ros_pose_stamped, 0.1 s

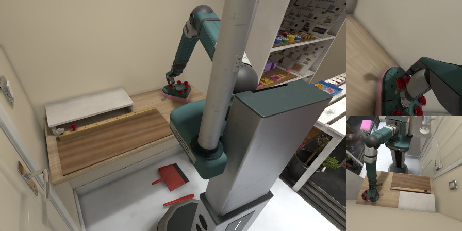R 711 -80 94, 2 -16 -99, 100 8 0, 17, tips 14 25 124, 15 70 125, 6 44 69. Base. Camera -331 417 734, 70 -36 -61, -41 -91 6
pose: {position: {x: 0.7112, y: -0.0796, z: 0.0937}, orientation: {x: 0.677, y: 0.732, z: -0.053, w: 0.061}}
gripper: {position: 0.0168}
thumb: {thumb_x: 0.0142, thumb_y: 0.0248, thumb_z: 0.1237}
index: {index_x: 0.0150, index_y: 0.0696, index_z: 0.1248}
middle: {middle_x: 0.0062, middle_y: 0.0437, middle_z: 0.0690}
base: {forward: 0.0000, left: 0.0000, turn_left: 0.000}

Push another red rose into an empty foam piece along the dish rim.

pose: {position: {x: 0.7113, y: -0.0796, z: 0.0799}, orientation: {x: 0.677, y: 0.732, z: -0.053, w: 0.061}}
gripper: {position: 0.0138}
thumb: {thumb_x: 0.0142, thumb_y: 0.0268, thumb_z: 0.1233}
index: {index_x: 0.0152, index_y: 0.0675, index_z: 0.1245}
middle: {middle_x: 0.0061, middle_y: 0.0437, middle_z: 0.0696}
